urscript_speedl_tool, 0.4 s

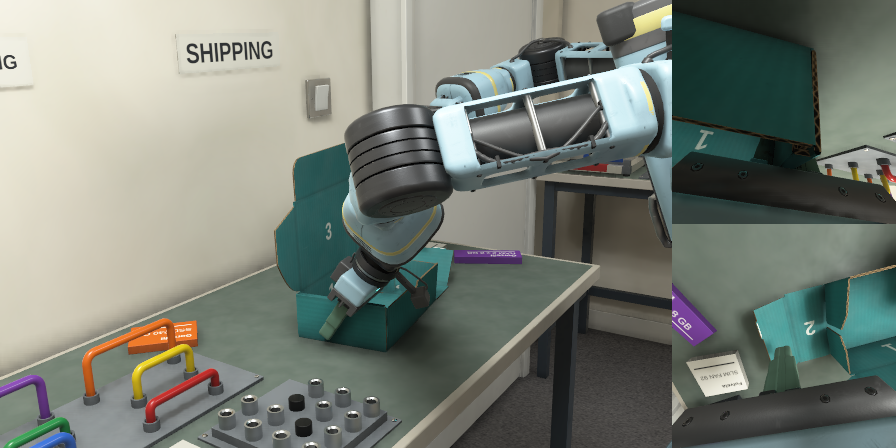R 153 364 1300, -9 99 -6, -45 -10 -89, 0. L -22 437 1011, -50 82 26, -46 1 -89, 21. Base. Camera 1265, -1 26 97, 100 4 0

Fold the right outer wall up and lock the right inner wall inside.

speedl(in_tool([-0.023, -0.135, 0.033, -0.53, 0.08, 0.00]), a=5) # right
rq_move(255) # right
speedl(in_tool([0.000, 0.000, 0.000, 0.00, 0.00, 0.00]), a=5) # left
rq_move(207) # left
set_base([0.000, 0.000, 0.000])
